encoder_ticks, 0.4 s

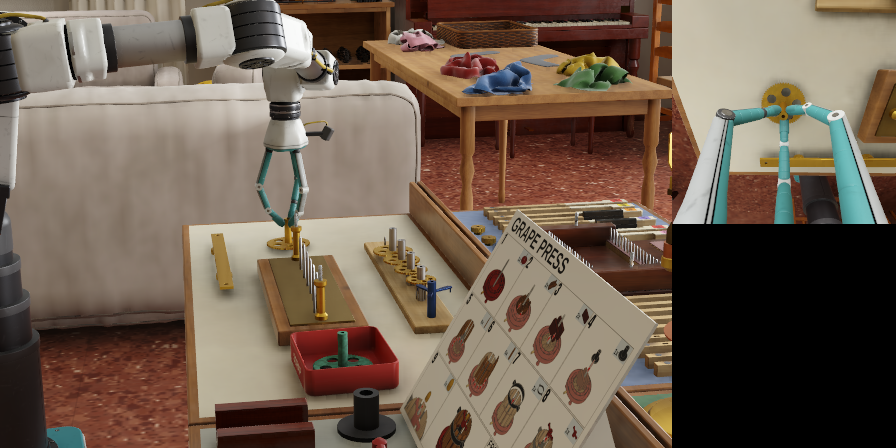R joints 103 7 -112 72 -77 72 10, 572 99 54, 0 0 -100, -60 -80 0, 9, tips 0 -11 199, 8 5 199, -10 6 199. Torso joints 256. Camera 84 -1964 616, 26 93 -26, 96 -28 -2
3224,2123,770,2872,1169,2862,2159,9,0,-11,199,8,5,199,-10,6,199,256

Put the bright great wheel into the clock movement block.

3228,2124,772,2875,1172,2866,2160,0,0,-4,197,-3,-1,195,0,1,195,256
